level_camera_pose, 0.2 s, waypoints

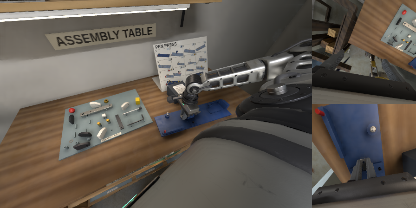R 146 457 325, 0 100 0, -30 0 95, 14. L -530 95 10, 0 100 0, 79 0 62, 110. Base. Head -38 48. Camera 1345, 0 74 67, 100 0 0
R537614331500600500470500595014 L368524252500600500579500562110 B500500500 E500500

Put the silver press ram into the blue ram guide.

R538614332500600500470500595000
